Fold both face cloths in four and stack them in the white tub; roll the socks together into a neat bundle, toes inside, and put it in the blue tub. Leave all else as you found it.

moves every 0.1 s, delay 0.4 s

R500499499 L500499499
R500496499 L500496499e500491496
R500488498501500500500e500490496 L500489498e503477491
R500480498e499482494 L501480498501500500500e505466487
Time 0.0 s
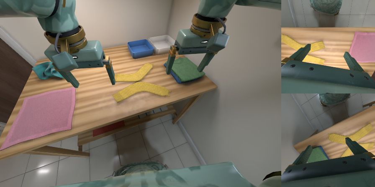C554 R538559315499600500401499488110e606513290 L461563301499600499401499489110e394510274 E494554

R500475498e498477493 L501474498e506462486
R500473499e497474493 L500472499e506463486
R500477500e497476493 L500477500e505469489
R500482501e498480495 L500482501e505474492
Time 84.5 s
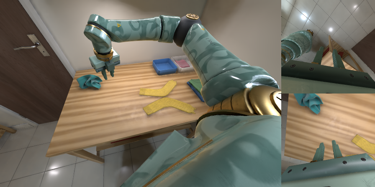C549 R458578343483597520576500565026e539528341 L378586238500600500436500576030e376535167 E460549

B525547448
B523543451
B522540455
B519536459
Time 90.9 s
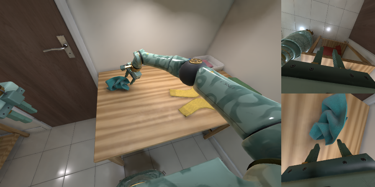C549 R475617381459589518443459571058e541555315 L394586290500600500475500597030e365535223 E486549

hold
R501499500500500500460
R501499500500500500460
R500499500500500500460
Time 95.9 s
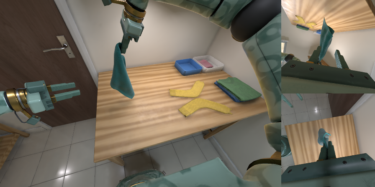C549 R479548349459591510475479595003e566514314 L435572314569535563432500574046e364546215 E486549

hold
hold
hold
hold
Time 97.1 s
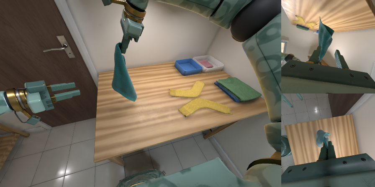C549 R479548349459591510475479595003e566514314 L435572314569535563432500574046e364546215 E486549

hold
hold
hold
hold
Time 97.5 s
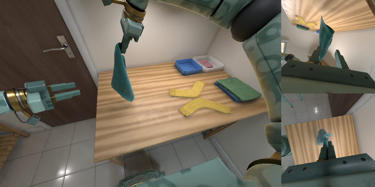C549 R479548349459591510475479595003e566514314 L435572314569535563432500574046e364546215 E486549

hold
hold
hold
hold
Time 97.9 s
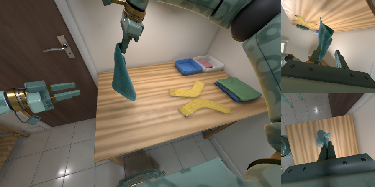C549 R479548349459591510475479595003e566514314 L435572314569535563432500574046e364546215 E486549

hold
hold
hold
hold
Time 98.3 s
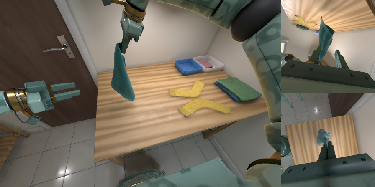C549 R479548349459591510475479595003e566514314 L435572314569535563432500574046e364546215 E486549

hold
hold
hold
hold
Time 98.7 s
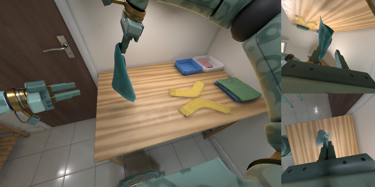C549 R479548349459591510475479595003e566514314 L435572314569535563432500574046e364546215 E486549

hold
hold
hold
hold
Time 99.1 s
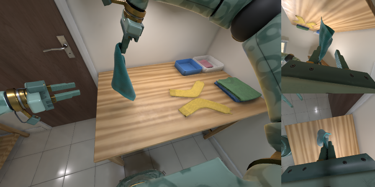C549 R479548349459591510475479595003e566514314 L435572314569535563432500574046e364546215 E486549

hold
hold
hold
hold
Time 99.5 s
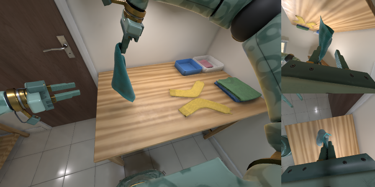C549 R479548349459591510475479595003e566514314 L435572314569535563432500574046e364546215 E486549

hold
hold
hold
hold
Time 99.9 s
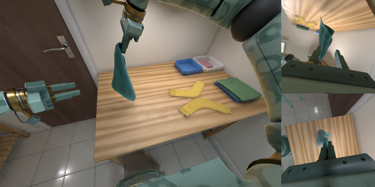C549 R479548349459591510475479595003e566514314 L435572314569535563432500574046e364546215 E486549

hold
hold
hold
hold
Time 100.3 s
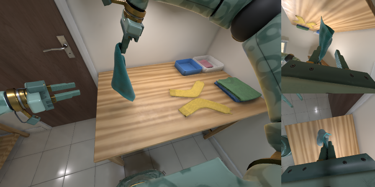C549 R479548349459591510475479595003e566514314 L435572314569535563432500574046e364546215 E486549

hold
hold
hold
hold
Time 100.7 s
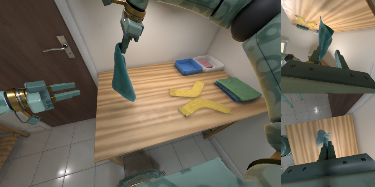C549 R479548349459591510475479595003e566514314 L435572314569535563432500574046e364546215 E486549

hold
hold
hold
hold
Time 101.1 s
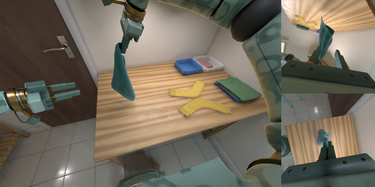C549 R479548349459591510475479595003e566514314 L435572314569535563432500574046e364546215 E486549

R500498499503493499500 L503499504500503500500
R500497499506484498500 L506498509500507501500
R500497500509477498500 L509498513500511501500e503503525
R500497500512472497500 L511498515499513502500
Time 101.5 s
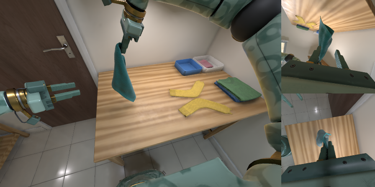C549 R479548349459591510475479595003e566514314 L435572314569535563432500574046e364546215 E486549

R500496500514469497500 L512497516499514502500
R500495499514468497500 L512497516499514502500
R500496499514468497500 L512496517500514502500
R501496499514468496500 L512496517499515502500
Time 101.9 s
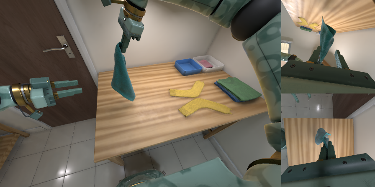C549 R479547349459591509451470582003e565513314 L438571318576536554442499581046e365547225 E486549

R501496499514468496500 L512497516499515503500e518508538
R500496499514467497500 L512497516499514503500e521510537
R500496500515467497500 L512498516499514502500e523508536
R500496500514469497500 L513499516500514502500e526506537
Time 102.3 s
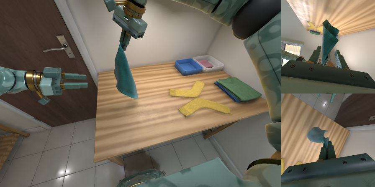C549 R479545349459591509419459543003e565511313 L443570326585539536461499592046e370550240 E486549

R500497499511476497500 L519503513500511502500e526511532
R501497499507484498500 L526509509500507502500e525516524
R501498499504492499500 L528511505500503501500e520518515
R501498499501497500500 L525510503e514517509
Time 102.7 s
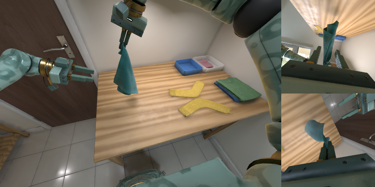C549 R479544349459591510409460491003e565511313 L448569333589542516483500598046e380553257 E486549

R500500499 L514507501
L505502500
hold
hold
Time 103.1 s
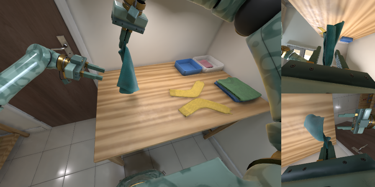C549 R479543349459591510412464469003e564510313 L459573337590543507492500600046e389561264 E486549

hold
hold
L499500500
hold
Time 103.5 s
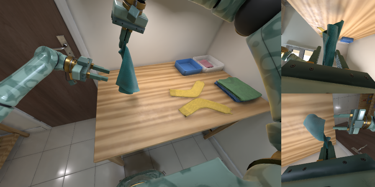C549 R479543349459591509412464469003e564510313 L461574337590543508492500600046e390561265 E486549

hold
hold
hold
hold
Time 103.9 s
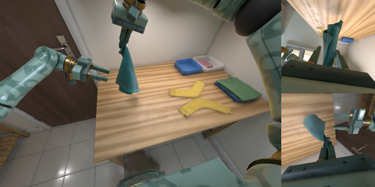C549 R479543349459591509412464469003e564510313 L461574337590543508492500600046e389561264 E486549

hold
hold
hold
hold
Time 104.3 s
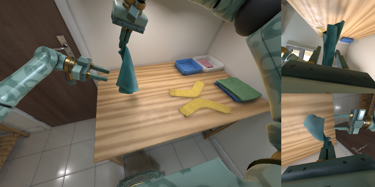C549 R479543349459591509412464469003e564510313 L461574337590543508492500600046e390561264 E486549

hold
hold
hold
hold
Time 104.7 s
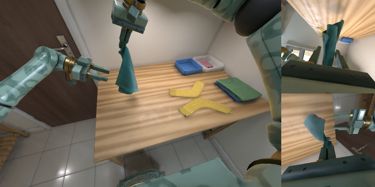C549 R479543349459591509412464469003e564510313 L461574337590543508492500600046e390561264 E486549

hold
hold
hold
hold
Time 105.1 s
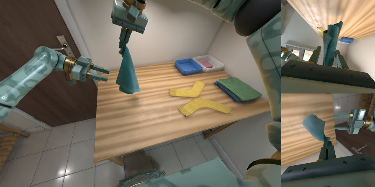C549 R479543349459591509412464469003e564510313 L461574337590543508492500600046e390561264 E486549

hold
hold
hold
hold
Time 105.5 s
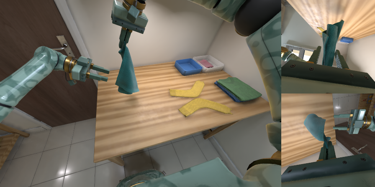C549 R479543349459591509412464469003e564510313 L461574337590543508492500600046e390561264 E486549

hold
hold
hold
hold
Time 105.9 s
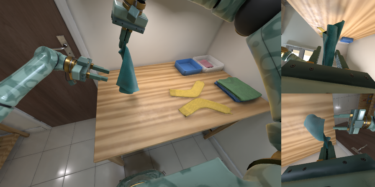C549 R479543349459591509412464469003e564510313 L461574337590543508492500600046e390561264 E486549

hold
hold
hold
hold
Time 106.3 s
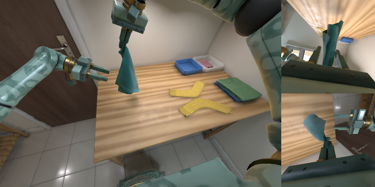C549 R479543349459591509412464469003e564510313 L461574337590543508492500600046e390561264 E486549

hold
hold
hold
hold
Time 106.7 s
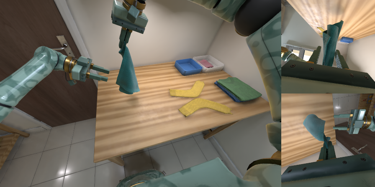C549 R479543349459591509412464469003e564510313 L461574337590543508492500600046e390561264 E486549

hold
hold
L503510498500500500484
L506520498
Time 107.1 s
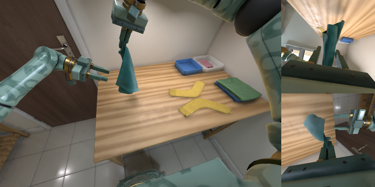C549 R479543349459591509412464469003e564510313 L461574337590543508492500600046e390561264 E486549

L512520499
L517516500
L519512500
L518509500
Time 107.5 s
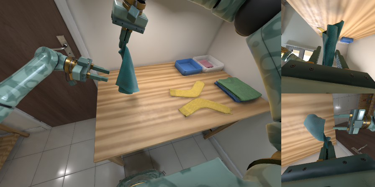C549 R479543349459591509412464469003e564510313 L462577337590544508492500600031e390563264 E486549

L512505500
hold
hold
hold
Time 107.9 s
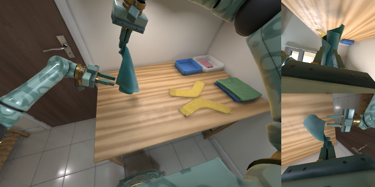C549 R479543349459591509412464469003e564510313 L469584337590543507492500600030e394567266 E486549

hold
hold
L500499500500500500470
hold
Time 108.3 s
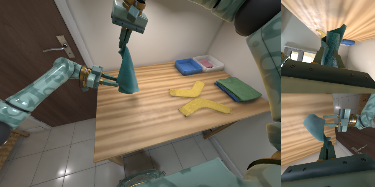C549 R479543349459591509412464469003e564510313 L471585337590543508492500600030e394568266 E486549

hold
hold
hold
hold
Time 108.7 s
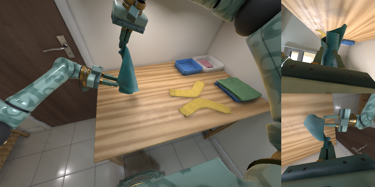C549 R479543349459591509412464469003e564510313 L471585337590543508492500600028e394568266 E486549

hold
hold
hold
hold
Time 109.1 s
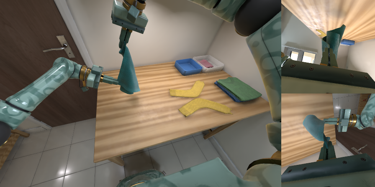C549 R479543349459591509412464469003e564510313 L471585337590543508492500600002e394568266 E486549

hold
hold
hold
hold
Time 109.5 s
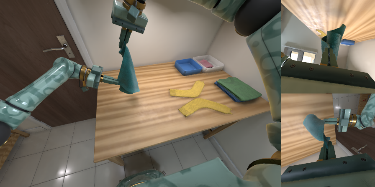C549 R479543349459591509412464469003e564510313 L471585337590543508492500600002e394568266 E486549

hold
hold
hold
hold
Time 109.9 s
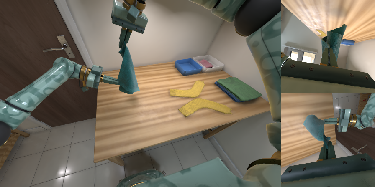C549 R479543349459591509412464469003e564510313 L471585337590543508492500600002e394568266 E486549

hold
hold
L500500499500500500512
hold
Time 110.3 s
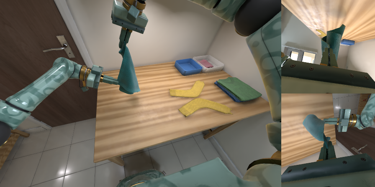C549 R479543349459591509412464469003e564510313 L471585337590543508492500600002e394568266 E486549

hold
L503500499
L505501500
L506501500
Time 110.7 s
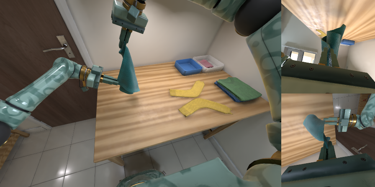C549 R479543349459591509412464469003e564510313 L471585337590543508491500600014e394568266 E486549

L504501500
hold
L501500499
hold
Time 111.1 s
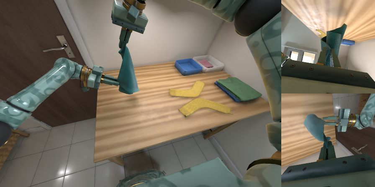C549 R479543349459591509412464469003e564510313 L472585337590543508492500600014e395568266 E486549

hold
hold
L500499500500500500493
L500499500500500500493
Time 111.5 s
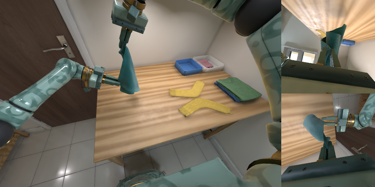C549 R479543349459591509412464469003e564510313 L473586337590543508492500600014e395568266 E486549

L500499499500500500495
hold
hold
hold
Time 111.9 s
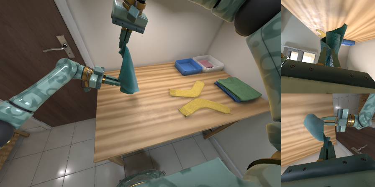C549 R479543349459591509412464469003e564510313 L473586337590543508492500600005e395568267 E486549

hold
hold
hold
hold
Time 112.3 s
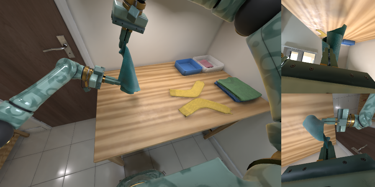C549 R479543349459591509412464469003e564510313 L473586337590543508491500600003e395568266 E486549

hold
hold
hold
hold
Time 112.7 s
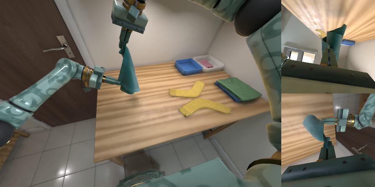C549 R479543349459591509412464469003e564510313 L473586337590543508491500600003e395568266 E486549

hold
hold
hold
hold
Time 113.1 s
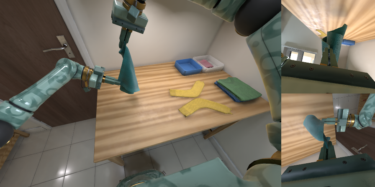C549 R479543349459591509412464469003e564510313 L473586337590543508491500600003e395568266 E486549

hold
hold
hold
hold
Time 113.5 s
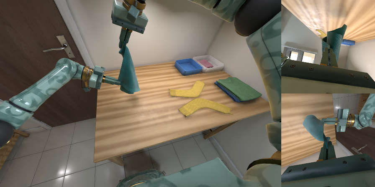C549 R479543349459591509412464469003e564510313 L473586337590543508491500600003e395568266 E486549

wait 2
R501502506498506502500 L494495506502499503500
R503505514494514504500 L488490514504497507500
R505509522491521507500 L482485522506495512500
R505511526490526509500 L478482527507493514500
R505512529488529509500 L475479529508493515500e500468509
R505512530488530510500 L473478529508493516500
